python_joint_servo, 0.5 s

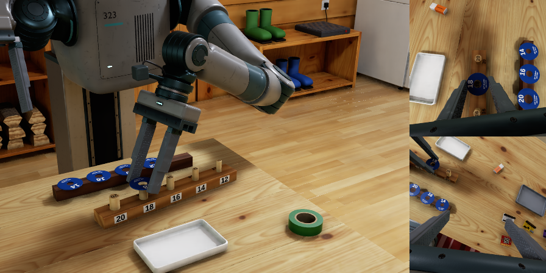R joints 42 99 -12 141 -83 88 35, 398 -452 204, 43 -6 -90, 19 -97 15, 128. L joints 68 -5 -61 90 -115 92 1, 557 -240 58, 6 -44 -90, -99 -14 0, 49. Torso joints 561. Camera 1314 -698 534, -72 57 -40, 62 78 1
right.servo_j([0.729, 1.734, -0.214, 2.461, -1.456, 1.540, 0.605])
right.gripper.move(0.128)
left.servo_j([1.193, -0.091, -1.062, 1.568, -2.016, 1.608, 0.014])
left.gripper.move(0.049)
torso.move(0.561)

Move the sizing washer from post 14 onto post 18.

right.servo_j([0.730, 1.734, -0.215, 2.460, -1.456, 1.539, 0.604])
left.servo_j([1.187, -0.089, -1.067, 1.566, -2.021, 1.601, 0.010])
left.gripper.move(0.039)
